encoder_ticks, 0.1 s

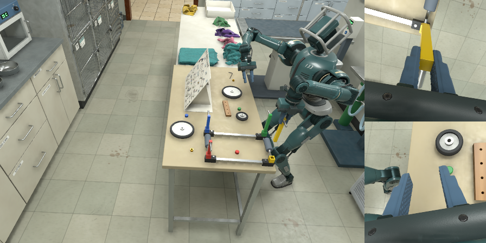R joints 104 47 -95 107 -56 56 -36, 439 -52 1013, 1 67 -74, 100 -1 0, 38. L joints 127 50 -115 56 -72 106 -100, 513 452 1108, 1 -2 -100, -97 25 -1, 15. Torso joints 327. Base. Camera 1224 1218 1882, -20 -73 -66, -97 23 4
3231,2578,962,3265,1409,2686,1633,38,3494,2617,743,2689,1227,3256,905,15,327,0,0,2048

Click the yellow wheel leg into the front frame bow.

3231,2578,963,3265,1409,2687,1633,38,3448,2647,735,2704,1199,3204,865,0,327,0,0,2048
